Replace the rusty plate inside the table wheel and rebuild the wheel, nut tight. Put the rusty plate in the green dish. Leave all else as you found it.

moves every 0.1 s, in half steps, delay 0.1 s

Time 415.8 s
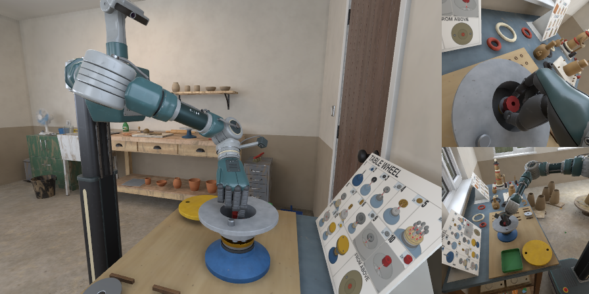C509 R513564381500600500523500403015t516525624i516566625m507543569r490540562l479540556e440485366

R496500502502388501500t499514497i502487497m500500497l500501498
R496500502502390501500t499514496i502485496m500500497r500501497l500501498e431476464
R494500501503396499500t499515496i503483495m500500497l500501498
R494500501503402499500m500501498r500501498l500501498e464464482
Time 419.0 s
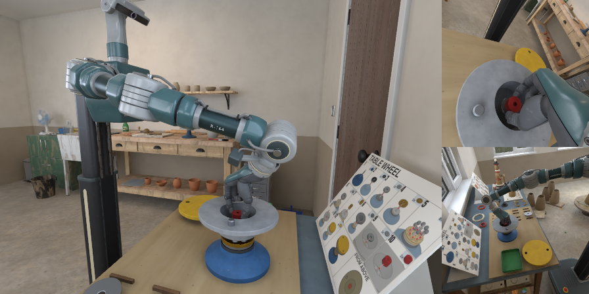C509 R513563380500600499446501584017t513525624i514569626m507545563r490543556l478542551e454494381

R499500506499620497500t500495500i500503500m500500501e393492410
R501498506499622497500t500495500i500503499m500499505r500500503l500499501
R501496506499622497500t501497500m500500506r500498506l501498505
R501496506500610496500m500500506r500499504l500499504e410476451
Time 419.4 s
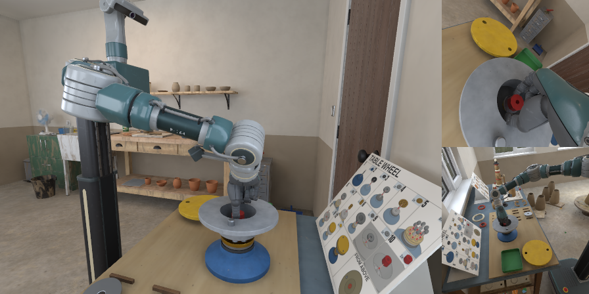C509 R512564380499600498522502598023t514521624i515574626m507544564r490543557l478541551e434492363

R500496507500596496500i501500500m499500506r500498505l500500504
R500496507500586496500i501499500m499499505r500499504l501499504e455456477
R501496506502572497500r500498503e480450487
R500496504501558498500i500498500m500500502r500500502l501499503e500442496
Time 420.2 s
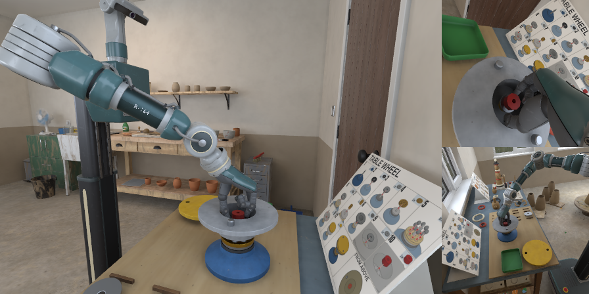C509 R513563380499600499596501529024t515520624i515574625m506544574r490540566l479539560e421474356

R497500505500552500500
R499498502499554497500e498516499
R501498503499554497500
R501498503498564499500
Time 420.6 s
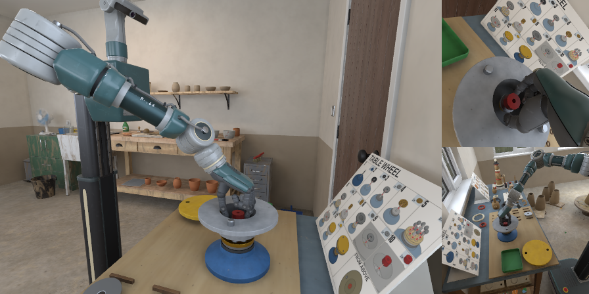C509 R512564380499600500600501494024t515520624i515574625m506544574r490540566l479539560e421474356

R500498504498586499500
R500498504498608499500e555524525
R502498504498618499500
R502498504498618499500e585522548
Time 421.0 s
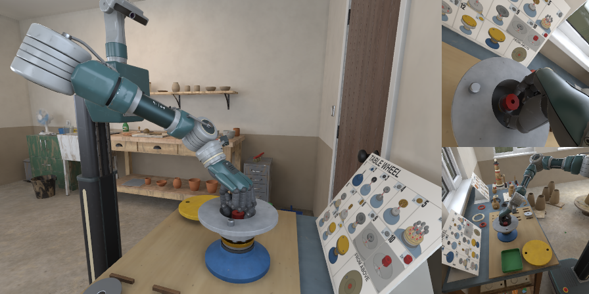C509 R512563380500600500581500441024t515520624i515574625m506544574r490540566l479539560e427479358

R500500504497618501500
R498498503497620501500e579526558
R498498503499620502500
R498498503500620500500e565532562
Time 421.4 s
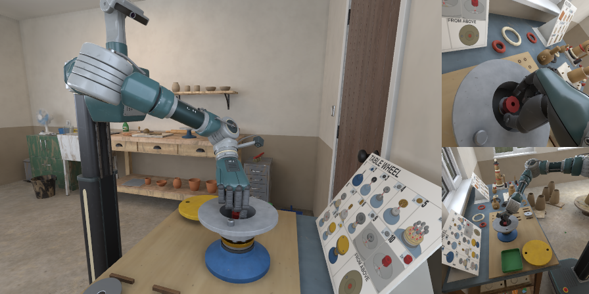C509 R513563381501600500512500401024t515520624i515574625m506544574r490540566l479539560e443484368

R498498503500618500500
R497498505497600501500
R497500505499558502500
R498500503500520500500
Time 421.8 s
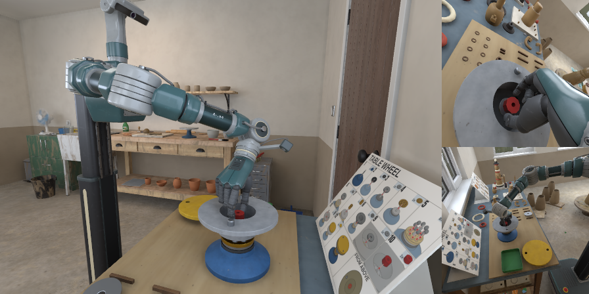C509 R513563381500600500437500422024t515520624i515574625m506544574r490540566l479539560e453490379

hold
hold
R501498503500496500500t500501500
R502498504500494500500t500507500i499494500
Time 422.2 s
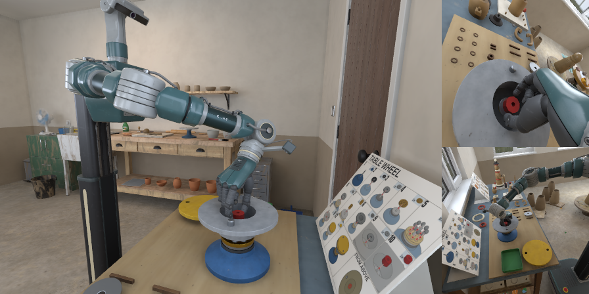C509 R513563381500600500431500428024t515520624i515574625m506544574r490540566l479539560e454491381

R500498504500490500500t500510500i500489500
R498498503500482500500t500504500i500497500r500500499
R497498501500462500500t501509498i501493498m500500497r500500497l500500498e487488483
R499500502500440500500t501515495i502487496l501500497
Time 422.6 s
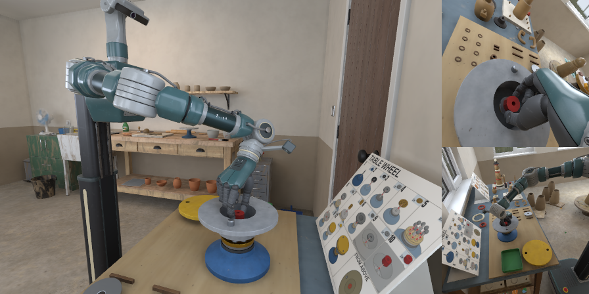C509 R513563381500600500436500423016t515525625i515569626m506544574r490540566l479539560e454491380

R497498501500416500500t501515495m500500497r500500497e468474461
R497498501500400500500t500517495i502485496m500500497r500500497l501501497
R497498501500392500500t500516496m500500497r500500497e444468446
R497498501502390501500m500500497r500500497l500500498
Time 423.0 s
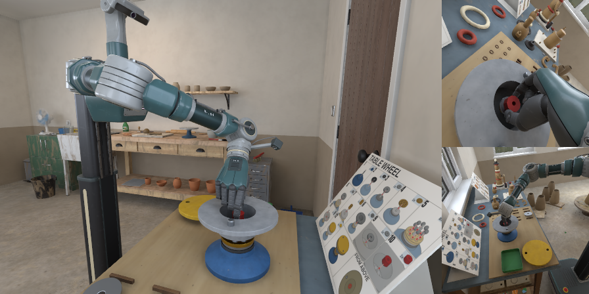C509 R513563381500600500485500401014t516527624i515567625m506544571r490540562l479539556e447486372

R497498501502388501500m500500497r500500497l500500498e429472447
R497500501502388501500m500500497l500500498
R497500501502388501500m500500497r500501497l500501498e426476456
R497500501502390501500
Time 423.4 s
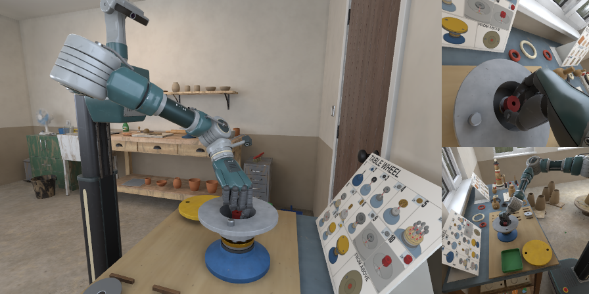C509 R513563381499600500558500419014t517527624i515567625m506544567r490540559l479540553e434480362

R497500501503396499500t498516495m500501497l500501498
R496500500503402499500
R496500500503420499500t498515496r500501499l500501499
R498500499502440501500
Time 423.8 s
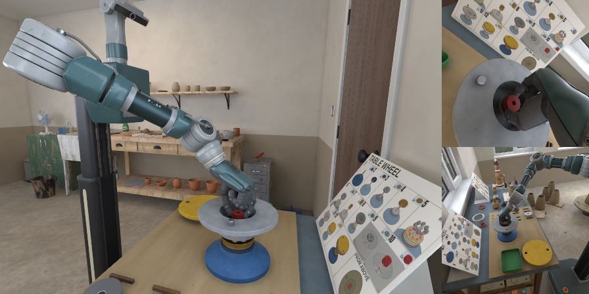C509 R513563381499600499598500479014t517528624i515568625m506545563r490541557l478541551e422477356

R498500499502456501500e520452510
R497500498500460500500r499502499
R498500499500462500500
R498500499500462500500e491528495
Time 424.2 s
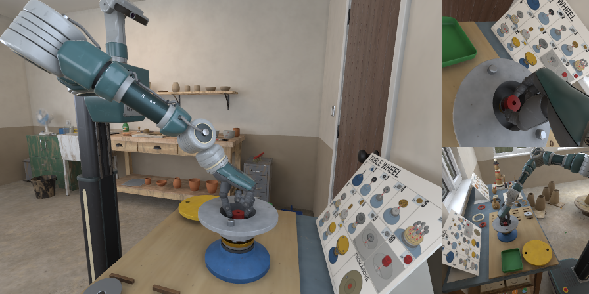C509 R513563381500600500599500516014t516528624i515568625m506545563r490542556l478542551e424469357

R497500501502456501500
R497500501502448501500
R499500502502444501500e485582498
R499500502502442501500e497584505
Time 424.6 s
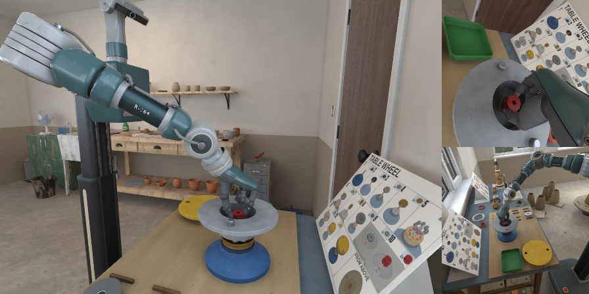C509 R513563381500600499589500545014t516528624i515568625m506545563r489543556l478542551e421476356

R497500501502426501500
R497500501501406503500
R497500501501394503500
R499500502502390501500
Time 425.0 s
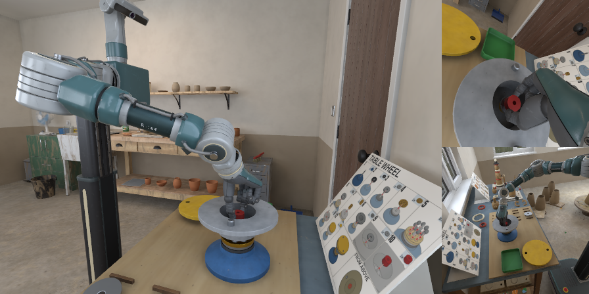C509 R513563381500600499556501583014t516528624i515569625m506545563r489543556l478542551e425490358

R497498501502388501500
R497498501501388503500e616506591
R496498502501388503500
R498496503499394502500
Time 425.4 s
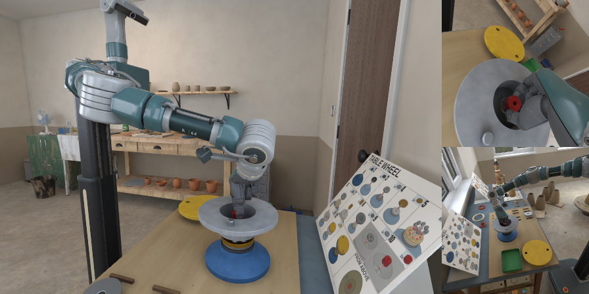C509 R513563380501600500482500598013t514528624i515569625m506545563r489543556l478542551e445494372

R498496503499428502500
R496496502499468502500
hold
hold
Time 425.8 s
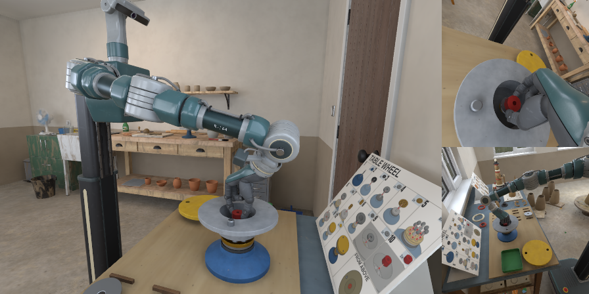C509 R513563380500600501436499577014t515528624i515568625m506545563r489543556l478542551e458494386

hold
R495496504498506499500t501508498i502491498
R492498505498520499500t500501500i500499500e488492478
R493498503498556499500t500499500i500501500
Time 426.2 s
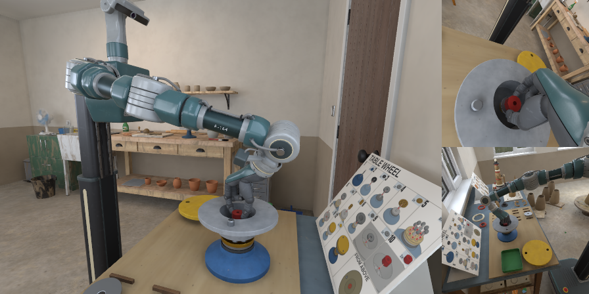C509 R513563380500600500436500577014t514528624i515568625m506545563r489543556l478542551e458494386

R493500503498594499500t501499500i500502500
R495500504498616499500t502499500i500502500
R497498505498620499500t501498500i500502500e389492413
R501496506499620497500t500497500i500503500
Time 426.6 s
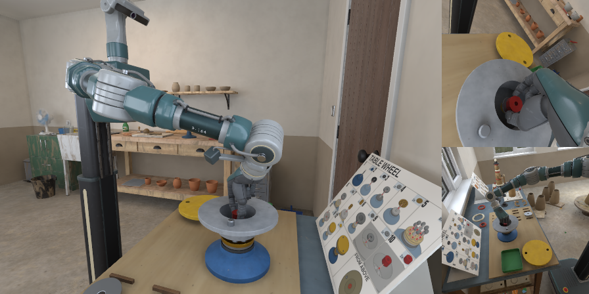C509 R512563380499600499485501599018t514526624i515571625m506545563r489543556l478542551e443493371

R500498507499618497500e399476440
R500498507500608496500
R500496504499594497500t500499500m500500501e443462470
R500498504499582497500t501497500i500499500m500499505r500499502l500499501
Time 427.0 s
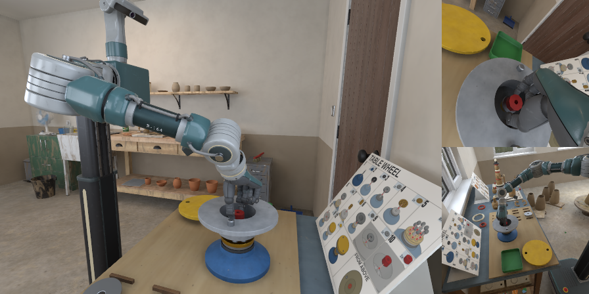C509 R512563380499600499560502580022t514523624i515574625m506545563r489543556l478542551e424488358

R501496503499568497500m500498507r500498506l501498505
R500498504501556498500m500500506e491462495
R498496503501550498500m500500505l500500503
R498498503500550500500m500500504r500500502l500500503
